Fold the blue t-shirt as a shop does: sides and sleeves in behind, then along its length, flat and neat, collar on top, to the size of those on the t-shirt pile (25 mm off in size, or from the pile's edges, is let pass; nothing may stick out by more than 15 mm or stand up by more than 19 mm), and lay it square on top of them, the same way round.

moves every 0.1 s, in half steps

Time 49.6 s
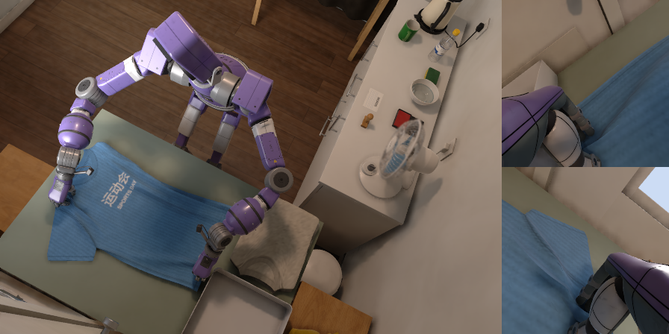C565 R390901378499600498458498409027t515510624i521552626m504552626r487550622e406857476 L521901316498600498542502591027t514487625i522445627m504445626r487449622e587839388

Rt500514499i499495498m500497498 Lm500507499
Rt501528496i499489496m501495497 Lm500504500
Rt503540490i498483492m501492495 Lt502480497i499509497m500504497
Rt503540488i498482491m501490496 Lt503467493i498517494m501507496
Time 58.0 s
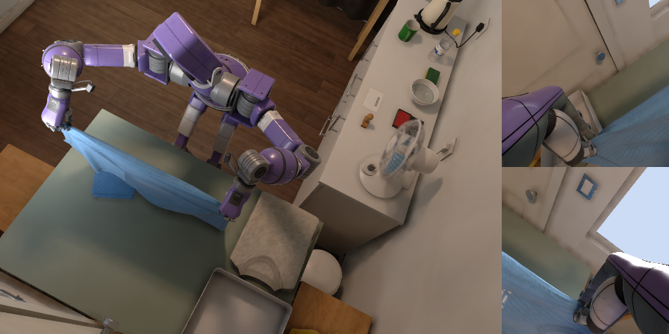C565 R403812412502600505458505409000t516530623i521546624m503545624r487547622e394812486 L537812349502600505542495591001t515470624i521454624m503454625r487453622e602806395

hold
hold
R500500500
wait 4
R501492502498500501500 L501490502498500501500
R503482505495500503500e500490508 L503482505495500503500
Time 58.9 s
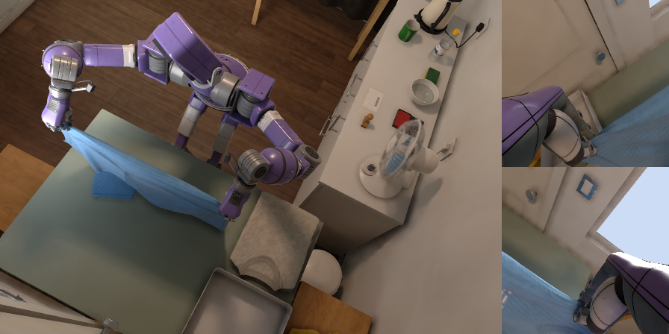C565 R403811413502600504458504409000t516530623i521546624m503545624r487547622e394812486 L537812349502600504542495591001t515470624i521454624m503454625r487453622e602806395

R504472509493500502500e500480515 L504474507495500503500
R503468511493500502500e501480513 L506470510493500502500
R503470511493500504500e501482513 L504468509493500504500
R504470509493500504500e501478519 L504468509493500504500
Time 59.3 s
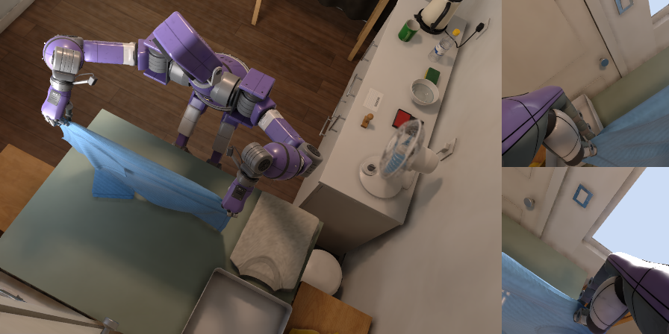C565 R404805414499600499458499409000t516530623i521546624m503545624r487547622e394808488 L538806351499600499542501591001t515470624i521454624m503454625r487453622e603804396

R504470507493500502500 L504470509493500502500
R502476507495500503500 L504478507496500501500
R501486504 L501486504498500501500t504464484
hold
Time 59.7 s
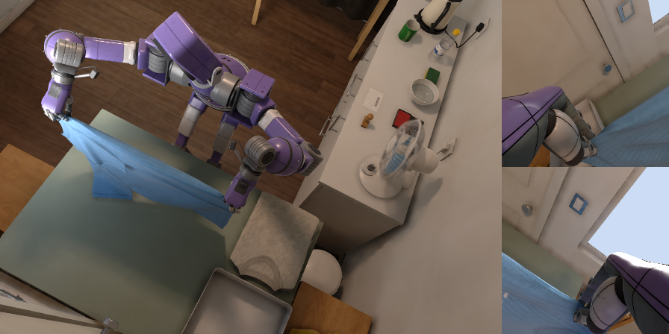C565 R405801416497600495458494409000t516530623i521546624m503545624r487547622e394805490 L538801352498600496542505591001t515470624i521454624m503454625r487453622e603803396

R500500500
hold
hold
hold
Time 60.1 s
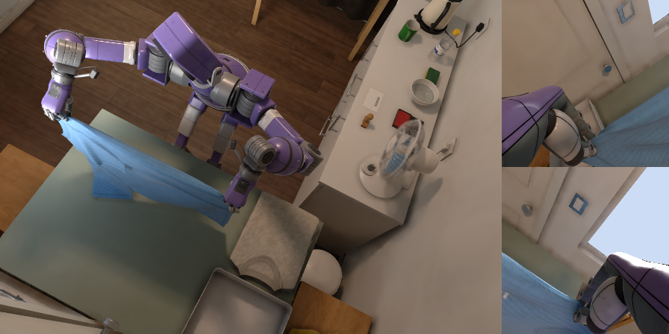C565 R405801415497600495458494409000t516530623i521546624m503545624r487547622e394805490 L538801352498600496542505591001t515470624i521454624m503454625r487453622e603803396

hold
hold
hold
hold
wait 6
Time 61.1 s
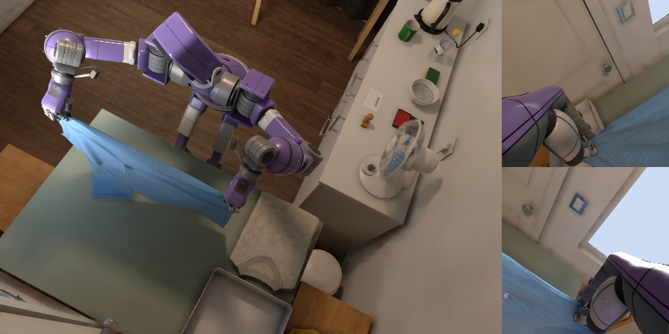C565 R405801415497600495458495409000t516530623i521546624m503545624r487547622e394805490 L538801352498600496542505591001t515470624i521454624m503454625r487453622e603803396

R505506512501500498500 L506506510
R509514521501500496500 L511514520504500501500
R512518526503500495500 L514518526506500500500
R512518526 L514518526506500500500
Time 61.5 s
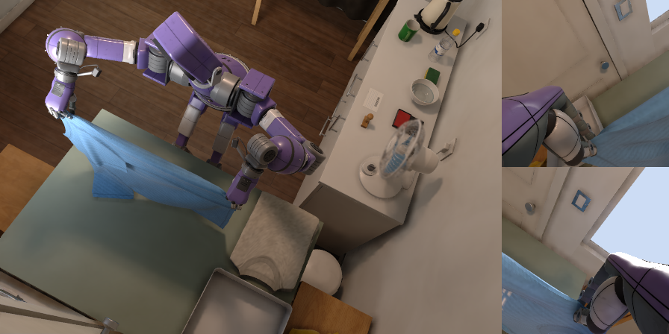C565 R407804420500600497458497409000t516530623i521546624m503545624r487547622e394806493 L540804357498600498542502591001t515470624i521454624m503454625r487453622e606804398

R510520525503500497500 L512520524
R510524525503500495500 L512524524504500499500
R512526526505500495500 L512526526506500500500
R512526526505500497500 L512526526506500500500
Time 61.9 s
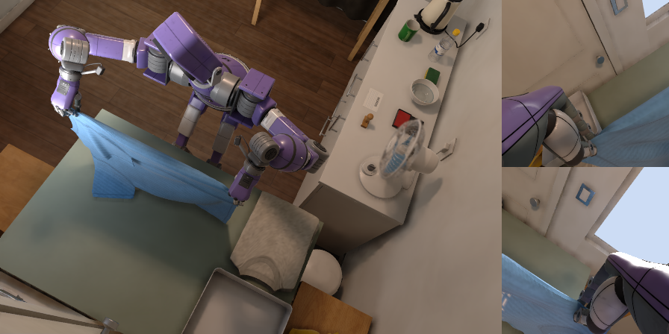C565 R409809425502600499458500409000t516530623i521546624m503545624r487547622e393809499 L543809362498600502542499591001t515470624i521454624m503454625r487453622e610807401

R512526526503500497500 L512526524506500502500
R511526528503500497500 L512526526506500502500
R511526528503500497500 L512524526504500499500
R512526526503500495500 L514526526504500499500
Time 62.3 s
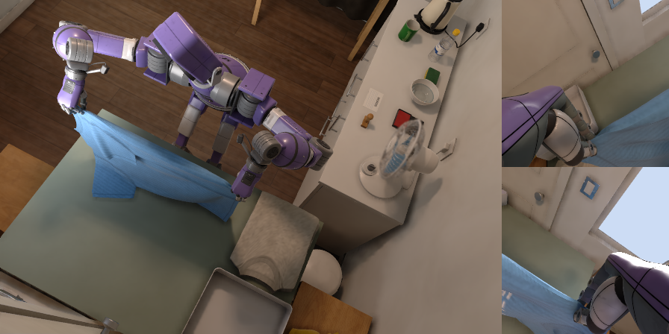C565 R412814431505600501458503409000t516530623i521546624m503545624r487547622e393811505 L545814367498600505542497591001t515470624i521454624m503454625r487453622e614809405

R512526526503500495500 L512526524506500500500
R510526525503500497500 L512526524506500500500
R512526526503500497500 L512526526506500500500
R512524526503500497500 L512524526
